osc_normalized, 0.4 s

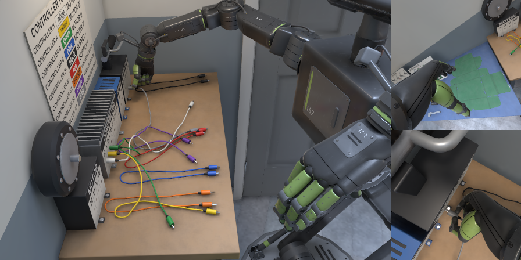R 514 -569 906, 41 46 -79, -11 -83 -54, 1, tips 18 35 107, 18 57 108, 7 45 62, -10 43 55, -22 42 51. L 329 333 1233, 0 0 -100, -100 0 0, 96, tips 15 12 123, 21 -106 124, 4 -106 125, -13 -107 122, -28 -104 102. Base. Camera 579 612 1634, -19 -76 -63, -96 26 -2

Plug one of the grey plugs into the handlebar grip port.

[0.015, -0.008, -0.003, 0.005, 0.017, -0.022, 1.00, 0.000, 0.000, 0.000, 0.000, 0.000, 0.000, 0.000, 0.000, 0.000, 0.000, 0.000, 0.000, 0.000, 0.000, 0.000, -0.002, 0.002, 0.000, 0.000, 0.000, 0.000, -1.00, 0.000, 0.000, 0.000, 0.000, 0.000, 0.000, 0.000, 0.000, 0.000, 0.000, 0.000, 0.000, 0.000, 0.000, 0.000, 0.000, 0.000, 0.000]
